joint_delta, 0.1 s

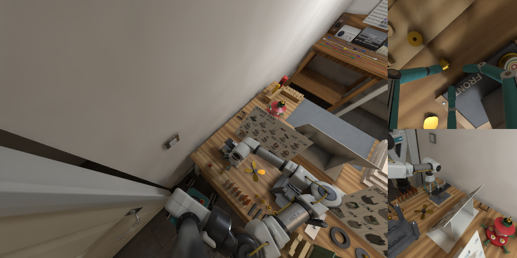R joints 98 36 -108 113 -94 75 -109, 420 -70 27, 1 -1 -100, 100 10 1, 43, tips 0 -28 200, 25 14 199, -24 13 199. Torso joints 317. Base. Camera 85 28 1023, 39 26 -88, 54 -84 0

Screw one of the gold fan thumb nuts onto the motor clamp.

R499491502493501500501501i500500500m500502501 B500500500
